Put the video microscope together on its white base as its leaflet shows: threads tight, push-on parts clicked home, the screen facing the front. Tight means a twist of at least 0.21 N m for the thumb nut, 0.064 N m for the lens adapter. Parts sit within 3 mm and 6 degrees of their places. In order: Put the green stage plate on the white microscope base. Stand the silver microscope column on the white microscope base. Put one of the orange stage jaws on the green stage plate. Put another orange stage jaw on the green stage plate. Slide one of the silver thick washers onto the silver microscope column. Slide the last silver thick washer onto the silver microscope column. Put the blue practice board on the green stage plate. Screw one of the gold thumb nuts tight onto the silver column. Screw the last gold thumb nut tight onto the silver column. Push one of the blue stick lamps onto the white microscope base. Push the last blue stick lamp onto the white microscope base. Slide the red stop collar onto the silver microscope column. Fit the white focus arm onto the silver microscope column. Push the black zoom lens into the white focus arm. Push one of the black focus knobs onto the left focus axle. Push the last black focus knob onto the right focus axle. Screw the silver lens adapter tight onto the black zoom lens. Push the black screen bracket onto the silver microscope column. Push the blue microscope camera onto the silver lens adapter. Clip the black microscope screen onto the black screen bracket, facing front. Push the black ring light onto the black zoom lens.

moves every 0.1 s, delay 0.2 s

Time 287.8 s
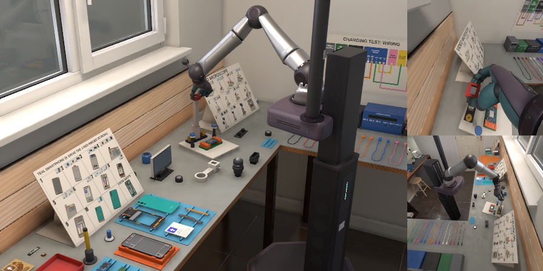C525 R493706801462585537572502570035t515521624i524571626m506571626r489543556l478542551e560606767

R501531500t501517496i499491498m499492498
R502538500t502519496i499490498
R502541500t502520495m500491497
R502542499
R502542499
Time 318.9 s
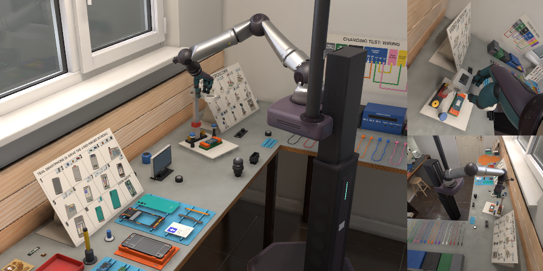C525 R500702794500600499570500571020t515528624i525562625m507563625r490543556l478542551e564616777

hold
hold
hold
hold
R501499500
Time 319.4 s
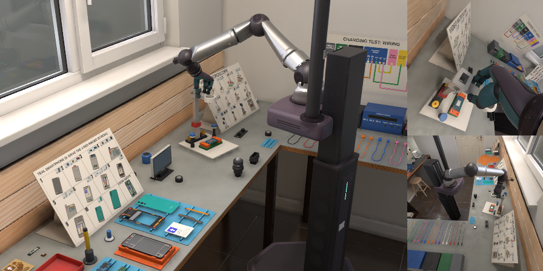C525 R500702794500600500570500571020t517527624i524563625m506562625r490543556l478542551e564616777

R501501501
R501502501
R501503500
R501504500t502530488
R501504500
R501505500
R501505500
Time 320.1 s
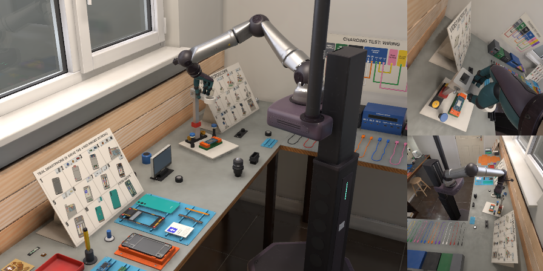C525 R500704794500600500570500571020t516527624i524562625m506562625r490543556l478542551e563617777

R502504500
R502504500
R502504500
hold
R501501499
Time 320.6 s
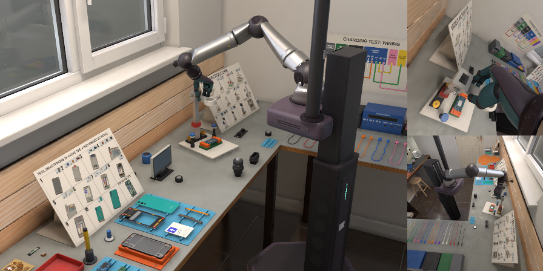C525 R500706794500600500570500571020t516527624i524562625m506562625r490543556l478542551e563619778

hold
hold
hold
hold
R502504500
R502510500
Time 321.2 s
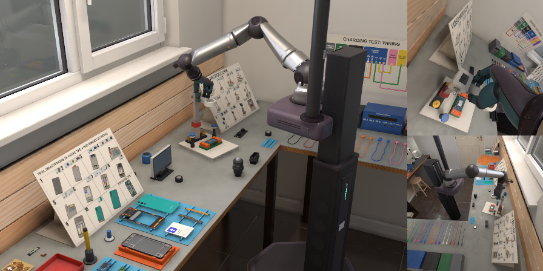C525 R500707794500600500570500571020t516527624i524562625m506562625r490543556l478542551e563619778

R502522500
R501532500
R501540500
R502543500501501501500
R502542500
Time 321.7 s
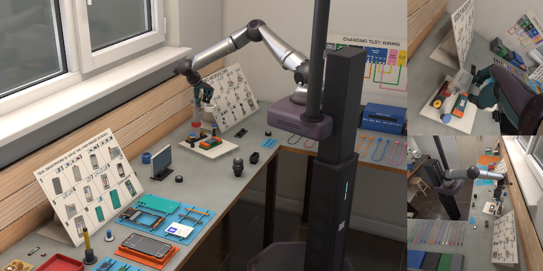C525 R500718794500600499570500571020t516527624i524562625m506562625r490543556l478542551e560625779

R502539500
R502533500500500500500
R502526500e494521502
R502518500
R502511500
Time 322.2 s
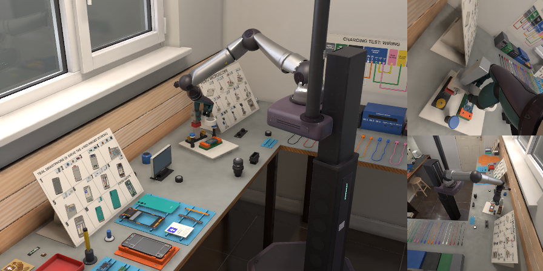C525 R500734794500600500571500571020t515527624i524562625m506562625r490543556l478542551e557634779

R502506500
hold
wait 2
Rt501516496i498492498m500493497
Rt500501500i500500501m500499500
R501498500t500498500i500502500m500502500
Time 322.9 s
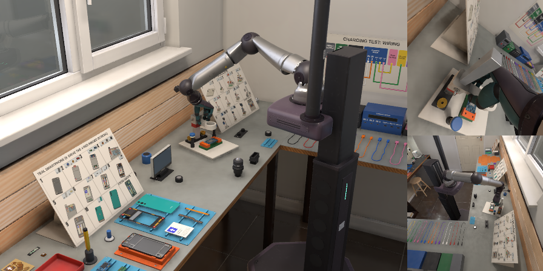C525 R500737794500600500571500571022t515526625i524562626m506562625r490543556l478542551e556637780

Rt500497500i500504500m500504500
R501497500t500492499i500512499m500511499r500499502l500499501
R501496500t500479499i500522499m500522500r500497503l501497503
R501492499t500478500i500525500m500524501r500498506l500499503
R502486496500499500500t500485500m500517500r500499504l500500504
R508480483500495500500r500500503l500499505
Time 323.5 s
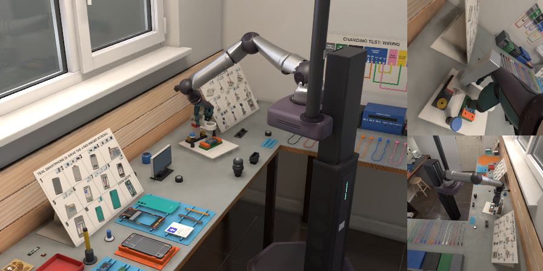C525 R500736794500600500571500571064t515506624i524585625m506585626r490540560l478540553e556636780

R516477467500491500500t500499500r500500502l500500503
R523482451500486500500m500501500r500500502l500500502
R527490442500483500500r500500502l501500502
R530499438500482500500r500500502l501499502e504483496
R531504437500482500500r500500502
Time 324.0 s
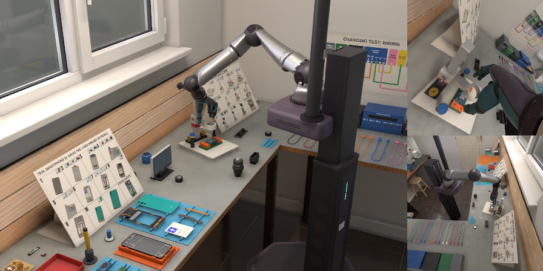C525 R506729780499600500560500580077t515501624i524593626m506593625r490540564l478540558e560626779

R531506437499482500500
R531507436499482500500
R531507436499482500500e483501487
R531508436500482499500e478505486
R531508437500482499500
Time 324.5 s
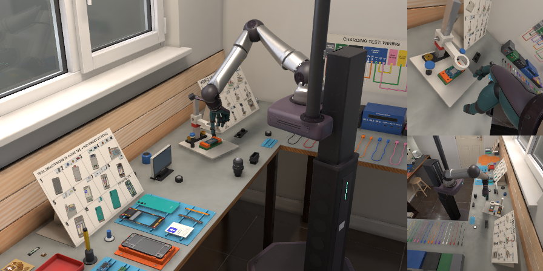C525 R519731753499600500537500593077t515501624i524593626m506593625r490540566l479539560e557622775

R531509437500482500500
R531509438499482500500
R531510439499483500500e463520468
R528510445499484500500e465523467
R523510453500487500500e468523468
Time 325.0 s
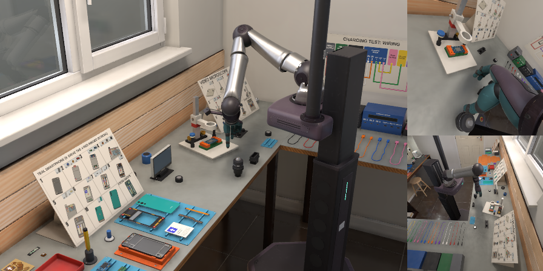C525 R532735727499600500511500599077t515501624i524593626m506593625r490540566l479539560e543627764

R516510468500491500500
R510510482500495500500
R506508493
R503504498
hold
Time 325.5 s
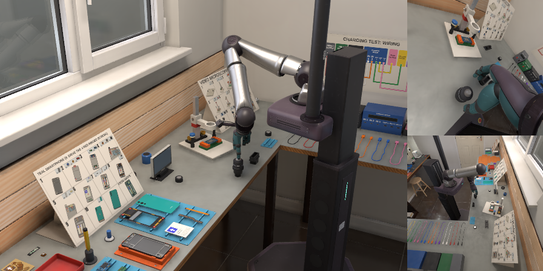C525 R538740714499600500498500600077t515501624i524593626m506593625r490540566l479539560e534635755

hold
hold
R501505500t500512500i499489500m500488500
R501512500
R501522499t500511500i500490500m500488500
R501527499t500511500i500489500m500488500
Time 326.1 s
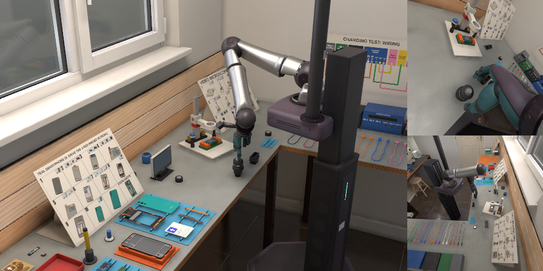C525 R538742713500600500498500600059t515509624i523584626m506583625r490540566l479539560e533637754

R502525500t500510500i500488500m500488500
R501519500t500509500i500488500m500493500
Rt500497500i500497500m500502500
R501505500t501510498i499495498m500495498r500500499l500500499
Rt502522494i498490497m500489496r500500497l500500497
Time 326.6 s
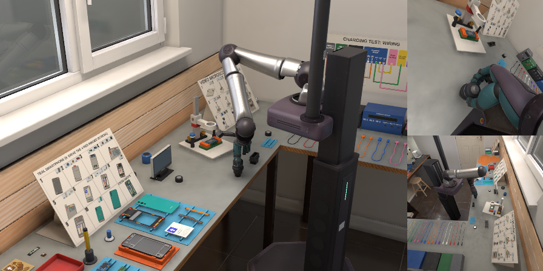C525 R538751713500600500498500600039t515518625i524572626m506573626r490540566l479539560e531643752

Rt502523494m500488496l501500497
Rt502520496m500489497r500500497
Rr500500497l501501498
Rt502521495i499489497m500488496l500500498
Rt502524494i499488497m500487496r500500497l500500498
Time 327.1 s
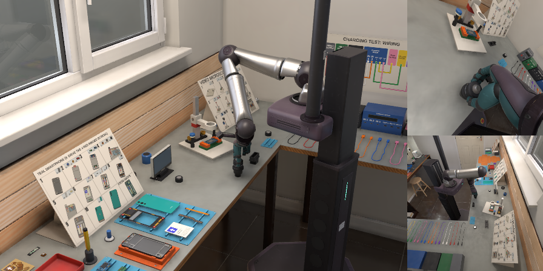C525 R538751713500600500498500600036t515520624i524571625m506572625r490540562l479539556e531644752

Rt502522494m500488496l500500498
Rt501520495i498491498m500489497r500501497l500501498
Rl500501498
Rl500501498
R501496500i499490498r499501499
R500490502
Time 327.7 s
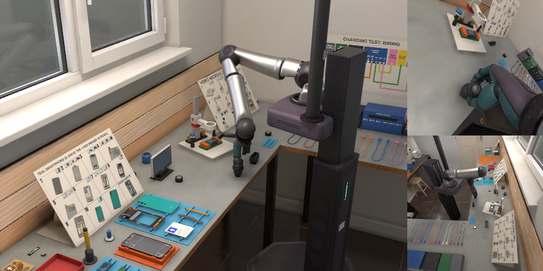C525 R538751713500600500498500600036t515520624i524571625m506572625r491541557l479541552e531644752

R496479509e510481513
R490467520t502523494i498489497m500487495r500501499l500501499e520466523
R484458530e530454530
R481453537m500487496r500502499e538448531
R479454542t502526493i498487497m499486496
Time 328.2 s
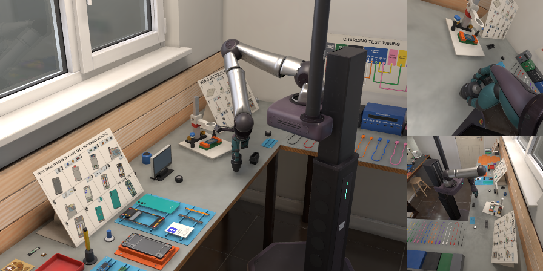C525 R535742719500600500498500600036t515520624i524571625m506572625r490542556l478542551e536634758

R479457546t503529492i498486497m499485495
R478462550500501500500t503529491
R478468554e549465523
R479474557
R480480560
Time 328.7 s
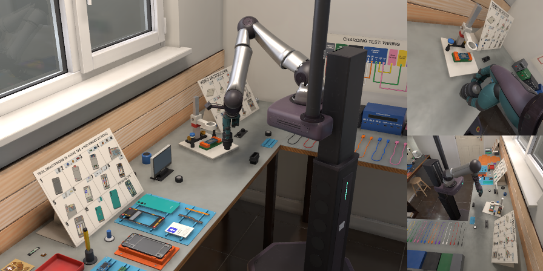C525 R525725738500600499499501600035t516521624i523571625m505571625r490543556l478542551e556614770

R481484562
R481486563500501501500
R481487563e529494512
R481487562t501528492e525498512
R482488558e521501511
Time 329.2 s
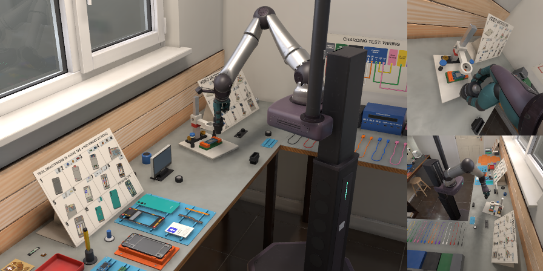C525 R516718764500600499500501600035t516521624i523571625m505571625r490543556l478542551e571607776

R485490551
R489496537
R494503521
R498507508
hold
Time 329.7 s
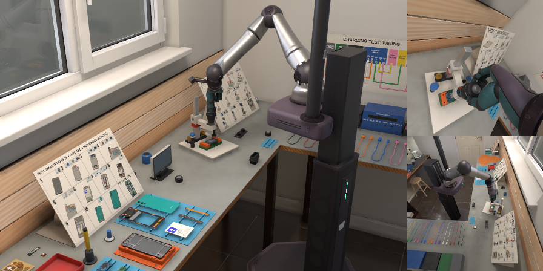C525 R510716784500600499500501600035t516521624i523571625m505571625r490543556l478542551e577608780

hold
hold
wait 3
Rt500528491
hold
hold
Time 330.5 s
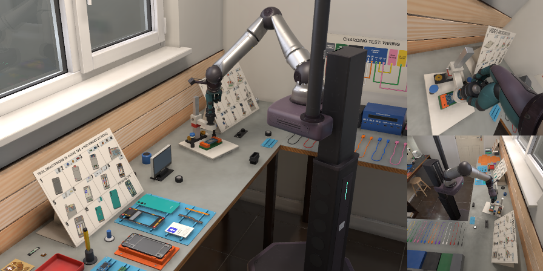C525 R509718784499600499500501600035t516521624i523571625m505571625r490543556l478542551e577609780

R501499500
R501499500501501501500
R501501500
R501502499
R501504499
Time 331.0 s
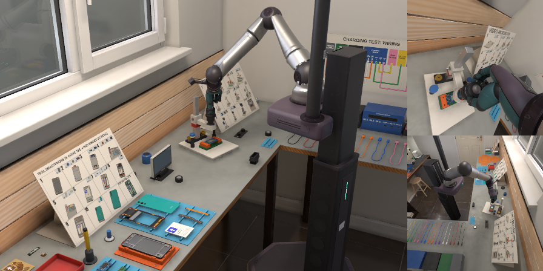C525 R509718784499600500500500600035t514521624i523571625m505571625r490543556l478542551e576610780

R501504500
R501505500
R501505500
R502505499
R501505499
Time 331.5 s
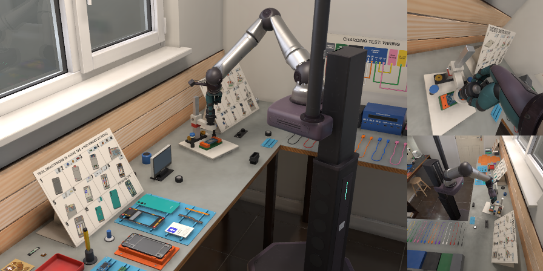C525 R509720784499600500501500600035t514521624i523571625m505571625r490543556l478542551e575611780

R501505499
R501505500
R501504500
R501504500
R501504500
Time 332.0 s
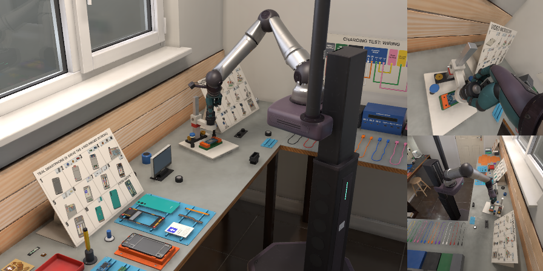C525 R509723784499600500501500600035t514521624i523571625m505571625r490543556l478542551e574613781

R501505500t503528492i498486496m501485494
R501505500
R501505500
R501505500
R501505500
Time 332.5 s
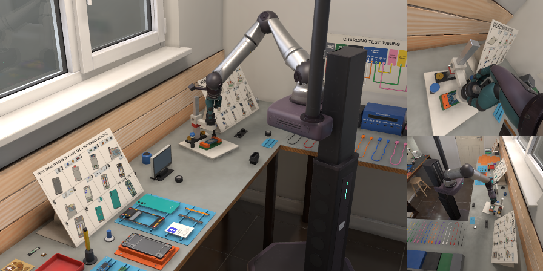C525 R509725784499600500501500600036t514521624i523571625m506571625r490543556l478542551e573614781

R501505500
R501504499
R501503499
hold
hold
